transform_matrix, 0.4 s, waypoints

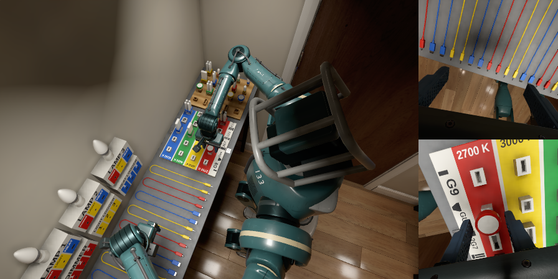R 335 -151 64, 0 -1 -100, 99 -11 0, 47. L 394 314 234, 0 0 -100, 0 -100 0, 110. Base. Camera 169 322 1045, 16 -46 -87, -96 -27 -4
right matrix: 0.113 0.994 -0.003 0.335 0.994 -0.113 -0.012 -0.151 -0.012 -0.002 -1.000 0.064; gripper: 0.047
left matrix: 1.000 0.000 0.000 0.394 0.000 -1.000 0.000 0.314 0.000 0.000 -1.000 0.234; gripper: 0.110
base: 0.000 0.000 0.000

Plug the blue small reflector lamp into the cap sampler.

right matrix: 0.266 0.964 -0.003 0.324 0.964 -0.266 -0.009 -0.199 -0.009 0.000 -1.000 0.112
